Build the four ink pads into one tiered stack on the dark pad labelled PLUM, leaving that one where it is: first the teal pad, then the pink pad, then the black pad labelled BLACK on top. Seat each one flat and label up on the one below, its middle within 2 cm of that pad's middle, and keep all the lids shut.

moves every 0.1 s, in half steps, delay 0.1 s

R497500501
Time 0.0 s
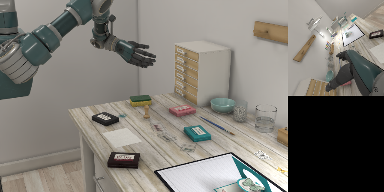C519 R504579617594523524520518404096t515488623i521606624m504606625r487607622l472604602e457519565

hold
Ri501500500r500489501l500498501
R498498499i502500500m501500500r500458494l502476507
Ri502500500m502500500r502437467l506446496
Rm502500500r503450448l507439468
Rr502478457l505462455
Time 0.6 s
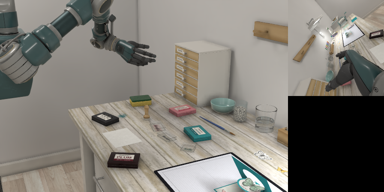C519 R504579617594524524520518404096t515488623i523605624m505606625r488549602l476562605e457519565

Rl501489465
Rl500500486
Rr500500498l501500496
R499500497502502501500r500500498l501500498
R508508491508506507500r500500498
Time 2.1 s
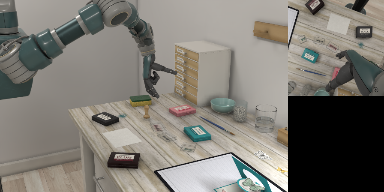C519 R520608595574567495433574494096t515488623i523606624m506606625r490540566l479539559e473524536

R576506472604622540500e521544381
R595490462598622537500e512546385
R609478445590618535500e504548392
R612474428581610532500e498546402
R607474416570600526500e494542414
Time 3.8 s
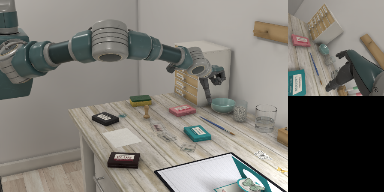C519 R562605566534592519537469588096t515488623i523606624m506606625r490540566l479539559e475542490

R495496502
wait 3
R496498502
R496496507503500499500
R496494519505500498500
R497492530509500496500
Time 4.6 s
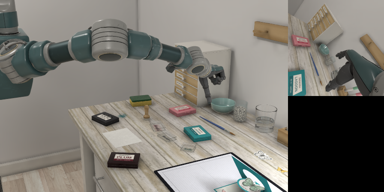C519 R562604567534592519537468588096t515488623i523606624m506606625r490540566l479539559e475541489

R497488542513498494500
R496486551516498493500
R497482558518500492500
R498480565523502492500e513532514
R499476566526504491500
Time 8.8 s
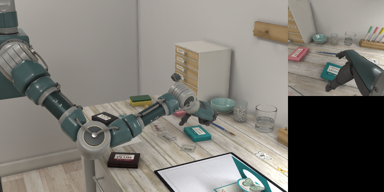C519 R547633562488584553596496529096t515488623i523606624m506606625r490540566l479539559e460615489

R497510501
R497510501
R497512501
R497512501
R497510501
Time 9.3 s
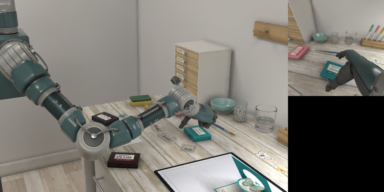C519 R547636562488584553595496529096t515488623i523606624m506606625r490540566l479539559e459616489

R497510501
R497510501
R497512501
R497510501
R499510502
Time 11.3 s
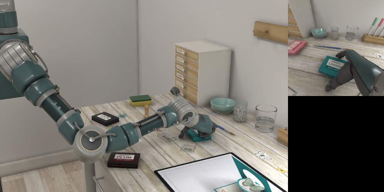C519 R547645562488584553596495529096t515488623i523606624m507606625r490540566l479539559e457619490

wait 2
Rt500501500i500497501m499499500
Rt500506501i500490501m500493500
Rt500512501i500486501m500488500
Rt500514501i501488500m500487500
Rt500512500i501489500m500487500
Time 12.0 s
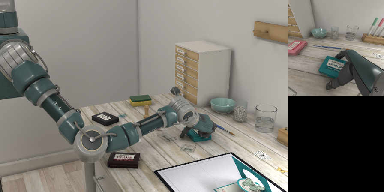C519 R547645562488584553596495529089t515494624i523595626m507601625r490540566l479539559e457619490

Rt500510500i500489500m499488500
Rt500499500i500501500m499488500
Rt500507500i499498500m499500500r500500499
R496500502t501516500i499495500m500499500r500500497l500500498
Rt501523500i499491500m500497500
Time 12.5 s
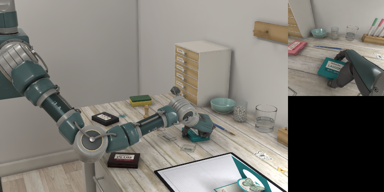C519 R547645562488584553595495529073t515501624i524589625m507588625r490540566l479539559e457619490

Ri499490500m500494500r500500497l501500497
R499500502i499488500m499491499r500500497
Rr500500497l501501498
Rt501519499r500500497l501501498
Rr500500497l500500498
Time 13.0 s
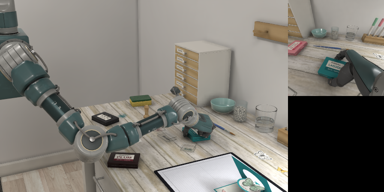C519 R547645562488584553596495529070t515505624i524590625m507590625r490540562l479540556e457619490

Rl500500498
R497498501i500488500r500501497l500500498
R497490501e502490501
R497476501m500492500l500501498e502476501
R497458501e502462501
R497444501t500519499r500501499e503454502
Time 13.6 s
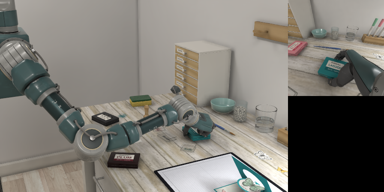C519 R547643562488584553596496529069t515505624i524590625m506590625r490541557l479541552e457617490

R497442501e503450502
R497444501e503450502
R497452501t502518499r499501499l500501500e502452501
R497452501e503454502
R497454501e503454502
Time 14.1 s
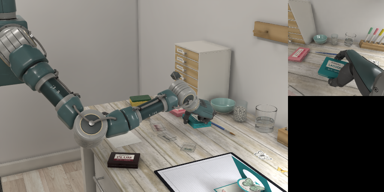C519 R547630562488584553596495529069t514505624i524590625m507590625r490542556l478542551e458605490

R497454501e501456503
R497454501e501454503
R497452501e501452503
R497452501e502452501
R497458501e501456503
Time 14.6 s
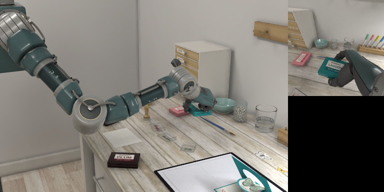C519 R547618562488584553596496529068t515506624i524590625m507589625r490542556l478542551e458594490

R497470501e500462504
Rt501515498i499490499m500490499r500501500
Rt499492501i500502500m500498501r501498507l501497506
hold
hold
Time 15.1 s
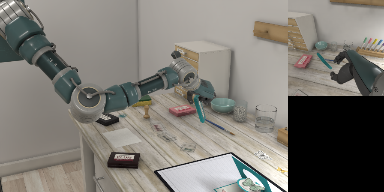C519 R547613562488584553596496529036t516525623i523575625m507577625r490542558l478541552e457587490

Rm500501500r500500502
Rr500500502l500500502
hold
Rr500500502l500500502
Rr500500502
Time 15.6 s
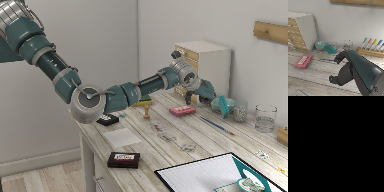C519 R547613562488584553596496529052t515514625i524580625m507580626r491541564l478539558e457587490

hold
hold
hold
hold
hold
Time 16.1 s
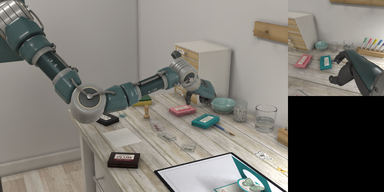C519 R547613562488584553596496529052t515514625i524580625m507580626r491541566l478539559e457587490

R497496501
R498488503500504500500t500494500i500506500m500506500
R500478509500508500500t500488500i500511500m500512500
R501476514501516498500t500484500i500515500m500516500
R502480522501524498500t500483499i500513500m500517499
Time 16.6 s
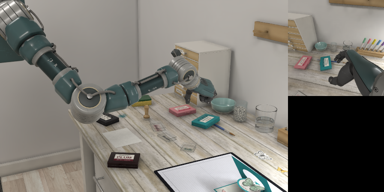C519 R547611562489584553596496527063t515508625i524586625m507586626r491541566l478539559e458586490

R501488526501534498500t500488499i500512500m500512500
R504490530502540497500t500493499
R505496532500542496500
R505502532500540496500
R505508532502540497500
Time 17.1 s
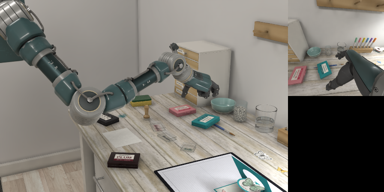C519 R549608569506583555600494499096t515490624i524603625m507604626r491541566l478539559e456591496

R505512532502542497500
R505516532499542497500
R505522535499542497500
R506530533500542496500
R506538533500542496500
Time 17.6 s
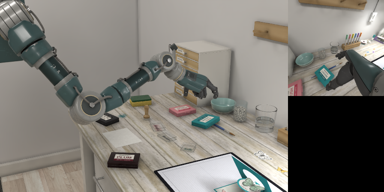C519 R552612577526583550593492464096t515490624i524603625m507604626r491541566l478539559e453598511

R506552531498542496500
R506564531498540496500e499502564
R502576524499534497500e509492537
R503576515499526497500e516486521
R501566507499514497500e510490515
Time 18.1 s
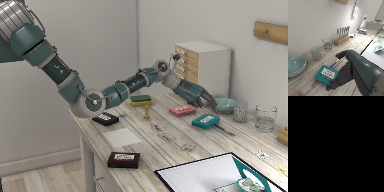C519 R554626584543582537576490435096t515490624i524603625m507604626r491541566l478539559e451600528

R500548504e503496511
R497526501500502500500e501498507
hold
R497498501
hold
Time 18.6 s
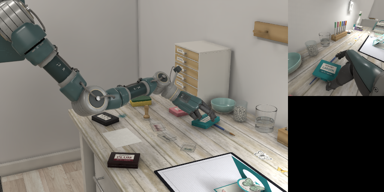C519 R555637585546582534571489430096t515490624i524603625m507604626r491541566l478539559e452599530

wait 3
R498500503
R498504503
R497506505501498498500
R497508505
R498510503
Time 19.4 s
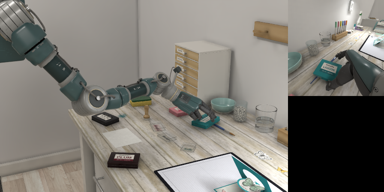C519 R555638586546582535571489431096t515490624i524603625m507604626r491541566l478539559e452599530

R498510503
R497510501
R497510501
R497510501
R497510501
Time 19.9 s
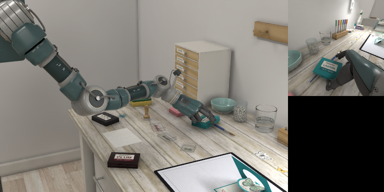C519 R555641586546582535571489431096t515490624i524603625m507604626r491541566l478539559e452599531

R497510501
R497510501
R497510501
R497508501
R497508501
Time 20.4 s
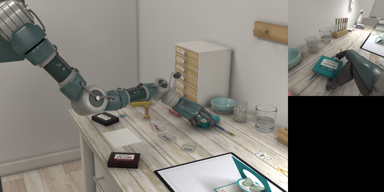C519 R555644586546582535571489431096t515490624i524603625m507604626r491541566l478539559e452600532

R497508501
R498508499
R497498501
hold
Rt499501500
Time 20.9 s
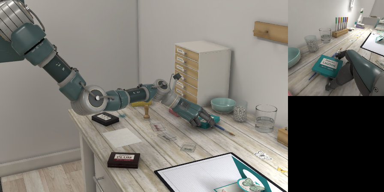C519 R554645586546582535571490431096t515490623i524603625m507604626r491541566l478539559e451600532

hold
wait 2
R498498499t500509501i500494500m500495499
R498496499t500514501i500488500m500490499
Rt499514501i500488500m500488500
Rt499512500i500489500m500487500
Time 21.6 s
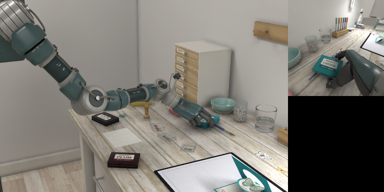C519 R555644586546582535571489431084t516498624i524596625m507598625r491541566l478539559e451600532

Rt500511500i500488500m500488500
Rt500501500i500499500m499500500
Rt501509500i500498500m499500500r500500499l501500499
Rt501518499i499495500m500497499r500500497l501500497
Rt501521498i499491500m500492499
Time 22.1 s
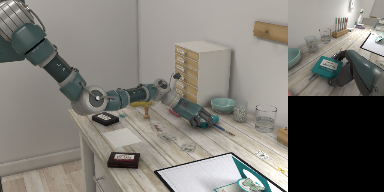C519 R555644586546582535571489431069t515505624i524589625m506589625r491541566l479539559e451600532

Rt501519499i499490500r499500497l501500497
Rt501520498i499487500m500489499r499500497l500500498
Rl500500498
Rm500490499r500500497l500500498
hold
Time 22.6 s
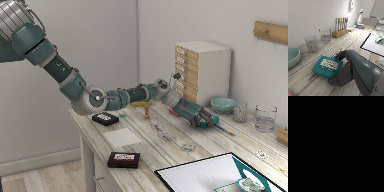C519 R555644586546582535571489431067t515507624i523589625m506589625r490540561l479539555e451600532

Rr500501497l500501498
hold
hold
R496484500r500501498l500501499
R493466496
R484446488500502500500
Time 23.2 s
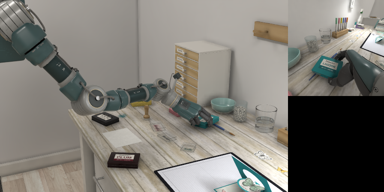C519 R554644586546582535571489431067t515507624i523589625m506589625r490541557l478541552e451600532

R472436477500506500500
R452432463500514500500i500489500r500501499l500501499
R436436450502520501500e472522461
R423446441502524501500e465524457
R420456434502524501500
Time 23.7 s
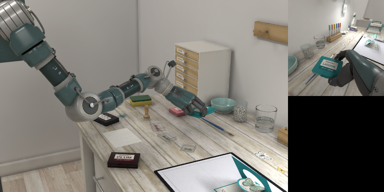C519 R546629578549582531565490425067t515507624i524589625m506589625r490542556l478542551e447604524

R417466432502526501500
R416472429502526501500
R413480430502526501500e450520462
R414484428500526500500e451518461
R414488428500528500500e448516461
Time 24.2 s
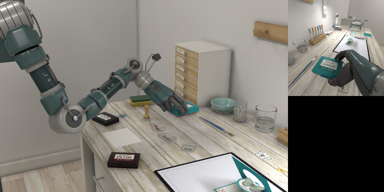C519 R526620561553582522548492413067t515507624i524589625m506589625r490543556l478542551e435610514

R414494428502528501500e445516464
R414498428502528501500e428518477
R414502428502528501500e407524498
R412508427500528500500e402520498
R412512427500528500500e411510482
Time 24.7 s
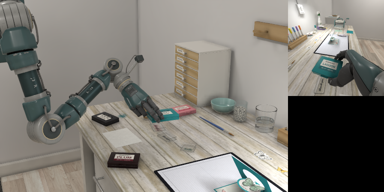C519 R505619542556582510527493404067t515507624i524589625m506589625r490543556l478542551e418614508

R414518428500528500500e418502470
R418524430503528499500e419496468
R420534434503528499500e417492469
R424540436500528500500e419488473
R436548447500524500500e428486480
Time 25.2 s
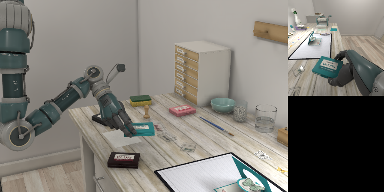C519 R485624524557582498503495400067t515507624i524589625m506589625r490543556l478542551e396615501

R451552461500518500500e441488487
R472548477500512500500e463492493
R487538490
R497522498
hold
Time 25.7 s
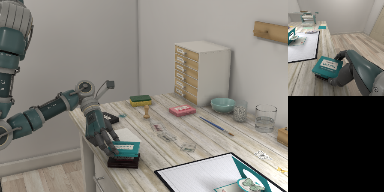C519 R474636514556582490489495401067t515507624i524589625m506589625r490543556l478542551e383612498

hold
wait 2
R499500502t503521499i498488500
R501500503
hold
hold
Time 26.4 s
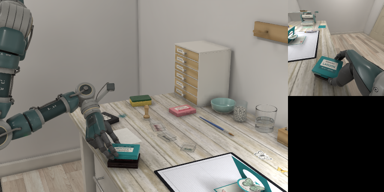C519 R474637514556582490489495401067t516507625i523589625m506588625r490543556l478542551e383612498

hold
R499502502t500521498
R499506502
R497510501
R497512501
R499510502
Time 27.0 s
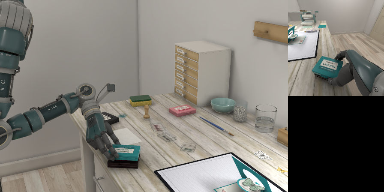C519 R474638514556582490489495401067t515507625i523589625m506588625r490543556l478542551e383612499

R499510502
R500508500
R498508499
R499508502
R499510502
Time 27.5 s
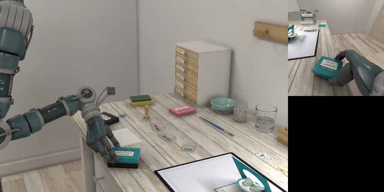C519 R474640514556582490489495401067t515507625i523589625m506588625r490543556l478542551e382612499

R499498502
hold
hold
hold
hold
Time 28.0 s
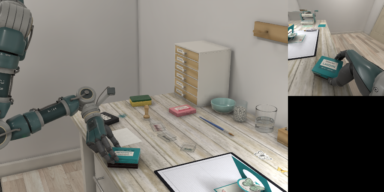C519 R474641514556582490489495401067t515507624i523589625m506588625r490543556l478542551e382612499

hold
R499502502t500515499i500492500m500494500
Rt500504500i500498500m500498500
Rt500499500i500501500m500501500
Rt500499500i500501500m500501500
R499498502t500498500i500502500m500502500
R499494502t500498500i500502500m500502500
Rt500493500i500506500m500506500r500499502l500499501
Rt500489500i500510500m500511500r500499504l500499503
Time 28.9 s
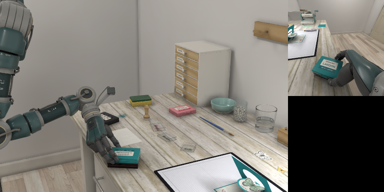C519 R474640514556582490489495401073t515503624i523592625m506592625r490543556l478542551e382612499

Ri500508500m500508500r500498507l501497504
Rr500499506l501498505
Rm500501500l501500502
R499490502t500497499i500502500m500503500r500500502l500500502
R500476504r500500502l500500502
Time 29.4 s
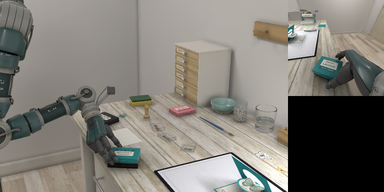C519 R474640514556582490489495401093t515493624i523602625m506601625r490541563l479540556e382612499

R505456512500498500500r500500502
R511440525500494500500t500499500r500500502l500500502e530508508
R522432542502488501500e548512513
R533430560501480503500l501500501e562514521
R542438576499474502500l501500501e573514534
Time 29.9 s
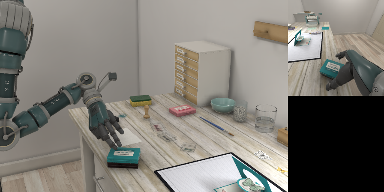C519 R477627520556582494495496400096t515490624i524604625m506603625r490540566l478539559e388614501

R547446587499474502500e577514543
R551458593499476502500e578510553
R553466597501476503500e575506559
R552474599500478500500e570500563
R552480599500480500500e565496564
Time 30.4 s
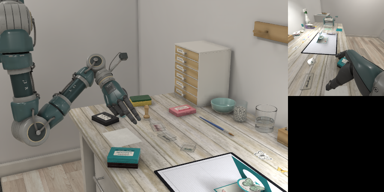C519 R490616543555584506517495402096t515490624i524604625m506603625r490540566l479539559e407617513

R552484599500482500500e562492565
R554488600502484501500e558486568
R554494600502486501500e554484567
R554498600500486500500
R553502601500486500500
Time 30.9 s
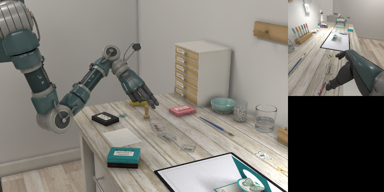C519 R504613569552584513531496405096t515490624i524604625m506603625r490540566l479539559e422614530

R553506601500486500500e556470555
R552512599500488500500e568462543
R553518597500490500500e574456535
R553524597502490501500e570452539
R551530596502490501500e571446540
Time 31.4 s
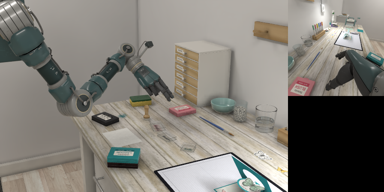C519 R518616594551584518540495409096t515490624i524603625m506603625r490540566l479539559e437606543

R549540592500490500500e569440541
R547550587500492500500e562434544
R539560573500494500500e549436548
R530566556502494501500e532444546
R519562536e519458536
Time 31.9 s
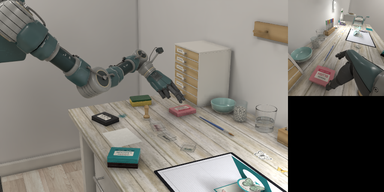C519 R530628616549585520546495411096t515490624i523603625m506603625r490540566l479539559e453591555

R508552518e511472525
R502534505e506486513
R498516499e502492505
Re501496503
hold
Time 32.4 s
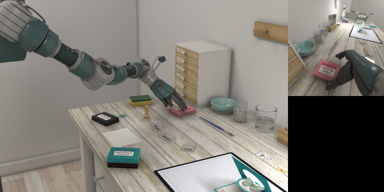C519 R532638619548585522547496412096t515490624i523603625m506603625r490540566l479539559e456585560

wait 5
R496498500
hold
hold
hold
R497502501
R498506503499500497500
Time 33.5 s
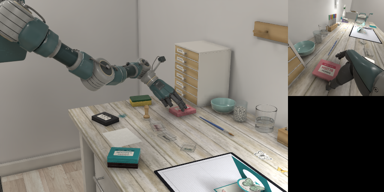C519 R532638619548585522547496412096t515490624i523603625m506603625r490540566l479539559e456585560

R498508503e501490510
R498508503e505490507
R498510499e506490506
R497512501e503492506
R497510501e502492508
